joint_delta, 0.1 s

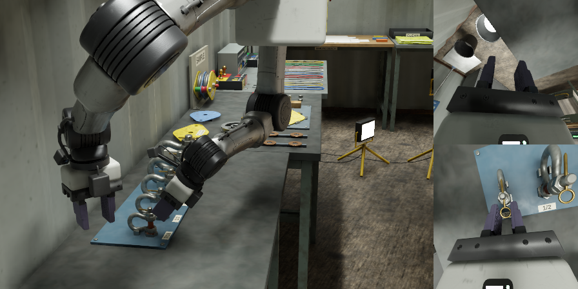R joints 0 -3 -70 88 -38 -81 77, 263 118 73, 61 -4 -79, -6 -100 0, 20. L joints 49 73 -93 120 55 -61 11, 316 366 170, -1 0 -100, -72 -70 1, 38. Torso joints 761. Base. Camera -77 1221 597, 18 -94 -31, -98 -18 -2

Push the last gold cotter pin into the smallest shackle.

R504499504497504503497480 B500500500
